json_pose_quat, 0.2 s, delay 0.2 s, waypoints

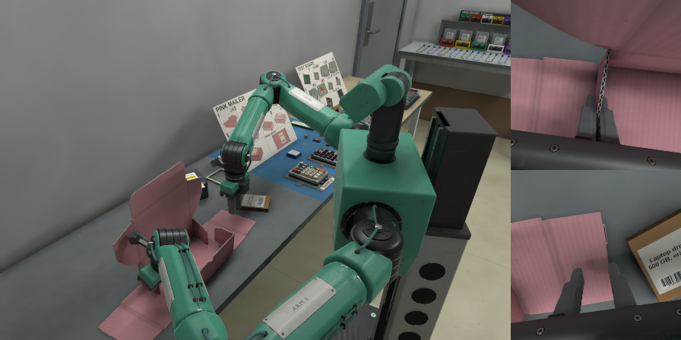R 466 -115 50, 3 0 -100, -33 -94 -1, 31. L 607 236 34, 39 -16 -91, -39 -92 -1, 2. Base. Camera 215 869 812, 15 -84 -52, -98 -18 0
{"right": {"position": [0.466, -0.115, 0.050], "rotation": [0.001, -0.986, 0.168, -0.017], "gripper": 0.031}, "left": {"position": [0.607, 0.236, 0.034], "rotation": [0.040, 0.956, -0.197, 0.211], "gripper": 0.002}, "base": [0.000, 0.000, 0.000]}

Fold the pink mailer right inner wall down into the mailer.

{"right": {"position": [0.448, -0.149, 0.038], "rotation": [0.002, -0.986, 0.165, -0.002], "gripper": 0.001}, "left": {"position": [0.606, 0.233, 0.019], "rotation": [0.048, 0.956, -0.202, 0.209], "gripper": 0.000}}
